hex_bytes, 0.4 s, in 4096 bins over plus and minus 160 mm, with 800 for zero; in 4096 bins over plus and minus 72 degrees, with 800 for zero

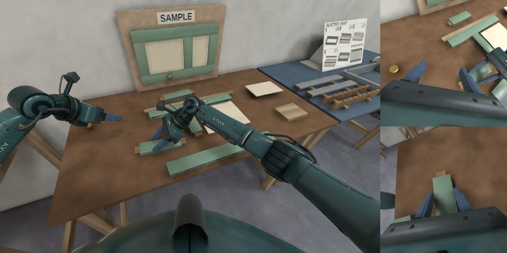R -132 461 375, -71 68 -21, -26 3 97, 49. L -286 350 413, 29 71 64, 91 0 -42, 80. Base. Head 0 45. Camera 489, 0 70 71, 100 0 0

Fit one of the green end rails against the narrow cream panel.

9B37F166B800800800A64800800800800800800468800800800800800
